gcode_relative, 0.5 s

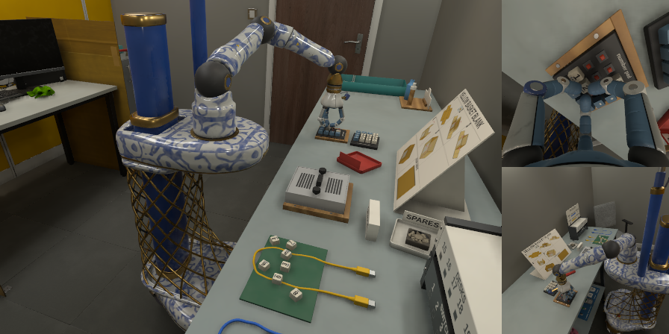R 389 426 34, 0 -1 -100, 42 -91 1, 12, tips 0 -15 133, 11 6 133, -12 7 133. Base. Camera 492 -889 521, -28 83 -48, 94 33 2

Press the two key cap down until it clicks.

G91 G1 X-0.6 Y-1.0 Z-14.0 A0.0 B0.0 C0.0 S0.3
M100 (thumb) 0.0 8.0 0.1
M100 (index) -5.5 -3.2 0.2
M100 (middle) 6.7 -2.7 0.2
